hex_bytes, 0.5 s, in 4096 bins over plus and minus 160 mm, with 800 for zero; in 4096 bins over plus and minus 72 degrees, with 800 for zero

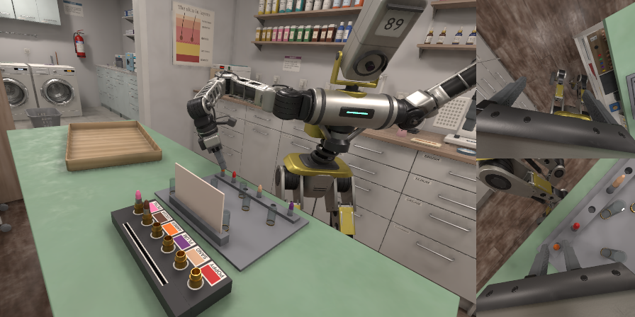R -24 333 773, 42 91 7, 15 0 -99, 27. L 644 93 588, 0 100 0, -100 0 -6, 110. Base. Camera 398, 3 37 93, 100 -9 0

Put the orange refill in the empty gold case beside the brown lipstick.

7A48008D1800800800C0C800800800800800800000800800800
